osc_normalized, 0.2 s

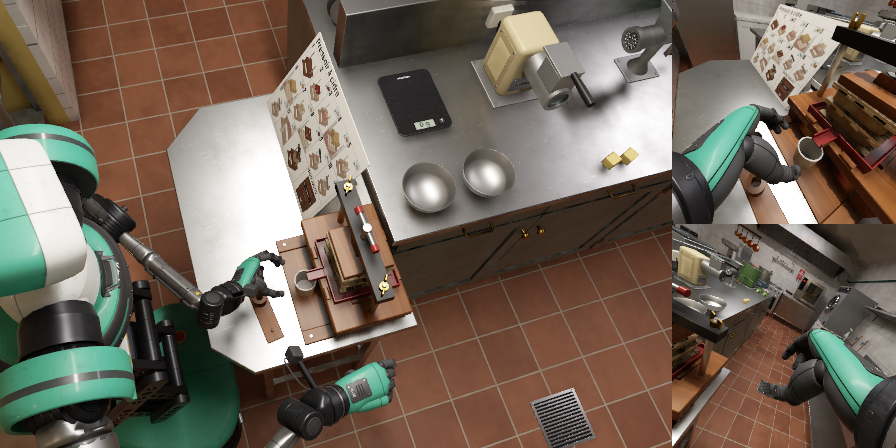R 520 -288 305, 41 20 -89, 91 0 42, 28, tips 15 17 124, 15 77 126, 7 43 74, -10 40 66, -21 39 60. L 406 13 110, 71 -14 -69, -20 -98 0, 62, tips 15 -8 124, 24 -85 125, 7 -86 125, -10 -40 66, -21 -39 60. Base. Camera 287 -432 1424, 20 37 -90, 95 -30 9

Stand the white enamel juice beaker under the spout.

[0.000, 0.000, 0.000, 0.000, 0.000, 0.000, 0.41, 0.000, 0.000, 0.000, 0.000, 0.000, 0.000, 0.000, 0.000, 0.000, 0.000, 0.000, 0.000, 0.000, 0.000, 0.000, -0.171, 0.074, 0.172, 0.000, 0.000, 0.000, -0.29, 0.000, 0.000, 0.000, 0.000, 0.000, 0.000, 0.000, 0.000, 0.000, 0.000, 0.000, 0.000, 0.000, 0.000, 0.000, 0.000, 0.000, 0.000]
